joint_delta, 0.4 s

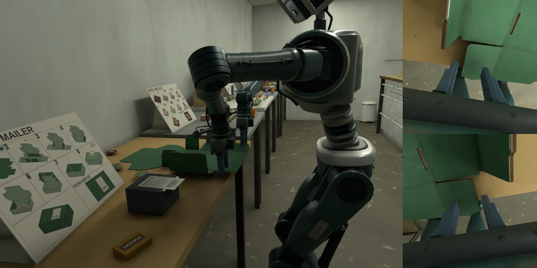R joints 88 54 -118 125 -107 61 -107, 335 -188 31, 0 12 -99, 1 -99 -12, 40. L joints 94 49 -124 126 75 -57 80, 330 169 40, 0 -12 -99, 1 -99 12, 40. Torso joints 404. Base. Camera 57 1056 393, 36 -90 -24, -93 -35 -6

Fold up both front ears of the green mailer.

R514472511510513515533500 L503474518504510488526500 B500500500
